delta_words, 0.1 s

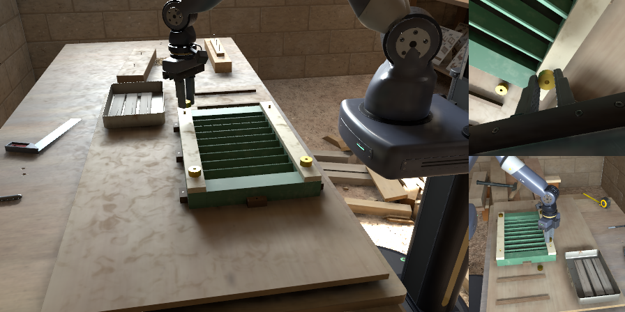R -128 402 1026, 1 100 -1, -56 0 -83, 23. Base. Camera 520, 0 48 88, 100 0 0

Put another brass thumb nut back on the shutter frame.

R right 3 down 5 away 4 ccw 5 close 23 B500500500
